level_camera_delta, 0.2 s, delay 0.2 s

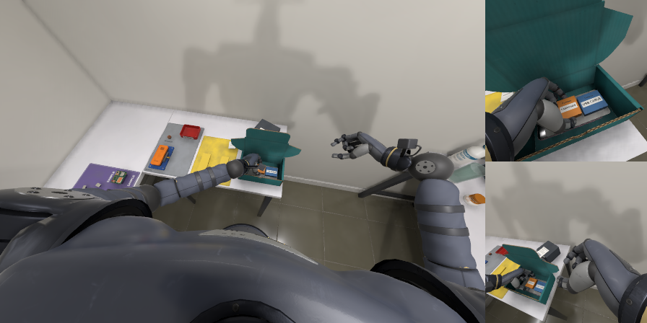R 323 479 297, -70 71 13, 18 0 98, 18, tips 15 24 124, 16 70 125, 6 44 75, -10 40 66, -22 39 60. L 86 731 343, 44 89 -9, -19 -1 -98, 26, tips 15 -19 124, 15 -75 125, 6 -45 62, -10 -43 56, -22 -41 51. Base. Head 12 62. Camera 768, 0 89 46, 100 0 0

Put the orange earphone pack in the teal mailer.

R500500500500500500499t500500500i500500500m500500499r500500500l501500500 L500507500500500500484t501489499i501511498m500500500r500500500l500500500 B500500500
